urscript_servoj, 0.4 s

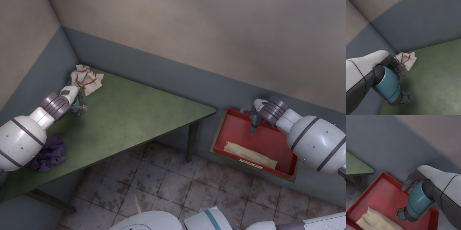R joints 102 108 -85 128 67 -69 66, 446 -583 151, -17 16 -97, 75 -62 -23, 58, tips 22 19 153, 30 96 154, 6 98 154. L joints 105 39 -85 99 53 -65 52, 814 73 132, 0 0 -100, -97 25 0, 50, tips 21 -23 153, 30 -93 154, 5 -93 154. Torso joints 453. Base. Camera 111 -87 1286, 40 -16 -90, -38 -92 0
servoj([1.7859, 1.8816, -1.4886, 2.2260, 1.1655, -1.2069, 1.1452]) # right
rq_move(132) # right
set_thumb([0.022, 0.019, 0.153]) # right
set_index([0.030, 0.096, 0.154]) # right
set_middle([0.006, 0.098, 0.154]) # right
servoj([1.8272, 0.6828, -1.4757, 1.7347, 0.9243, -1.1344, 0.9079]) # left
rq_move(149) # left
set_thumb([0.021, -0.023, 0.153]) # left
set_index([0.030, -0.093, 0.154]) # left
set_middle([0.005, -0.093, 0.154]) # left
set_torso([0.453])
set_base([0.000, 0.000, 0.0000])

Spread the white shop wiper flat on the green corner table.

servoj([1.8077, 1.8711, -1.4962, 2.2099, 1.1810, -1.2182, 1.1329]) # right
rq_move(127) # right
set_thumb([0.022, 0.018, 0.153]) # right
set_index([0.030, 0.098, 0.154]) # right
set_middle([0.006, 0.098, 0.155]) # right
servoj([1.8278, 0.6827, -1.4750, 1.7341, 0.9257, -1.1342, 0.9071]) # left
rq_move(148) # left
set_thumb([0.021, -0.022, 0.153]) # left
set_middle([0.005, -0.092, 0.154]) # left
